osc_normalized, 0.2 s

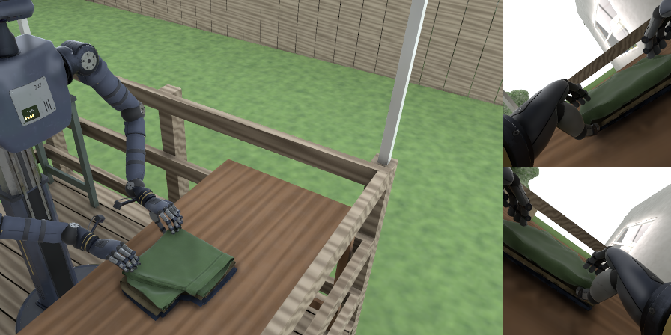R 455 -33 63, 66 12 -74, 74 9 67, 42, tips 15 18 125, 21 75 125, 4 75 125, -13 76 122, -27 78 109. L 458 158 63, 66 -14 -74, -73 11 -67, 51, tips 15 -10 124, 21 -76 125, 4 -76 125, -12 -77 121, -27 -79 109. Base. Camera 1322 -720 1224, -42 69 -59, 85 53 2

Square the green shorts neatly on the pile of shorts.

[-0.047, -0.001, 0.006, 0.000, 0.000, 0.000, 0.05, -0.005, -0.011, 0.000, 0.000, 0.011, 0.000, 0.000, 0.011, 0.000, 0.000, 0.011, 0.000, -0.004, 0.010, 0.000, -0.048, 0.001, 0.004, 0.000, 0.000, 0.000, 0.04, 0.000, -0.013, 0.000, 0.000, 0.000, 0.000, 0.000, 0.000, 0.000, 0.000, 0.000, 0.000, 0.000, -0.006, 0.000, 0.000, 0.000, 0.000]
